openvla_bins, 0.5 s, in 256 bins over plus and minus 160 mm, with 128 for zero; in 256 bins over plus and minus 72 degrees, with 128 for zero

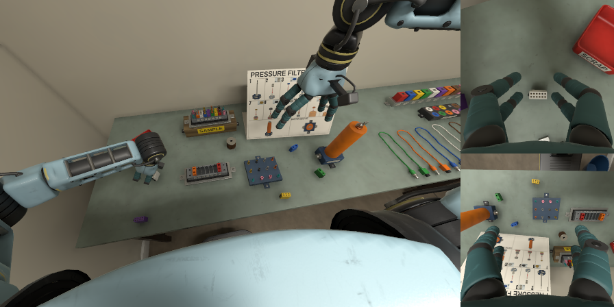R 186 -98 397, 0 53 85, -98 16 -10, 112, tips 19 -66 131, 19 66 131, -19 66 131, -19 -66 131. L -329 70 610, -47 40 79, 17 -84 52, 48, tips 19 32 131, 19 -32 131, -19 -32 131, -19 32 131. Base. Head -11 58. Camera 616, 0 -52 -85

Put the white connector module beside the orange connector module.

128 128 128 128 128 128 255 128 128 128 128 128 128 128 128 128 128 128 128 128 132 135 128 128 128 72 128 120 128 128 136 128 128 132 128 128 124 128 128 128 128 128 128
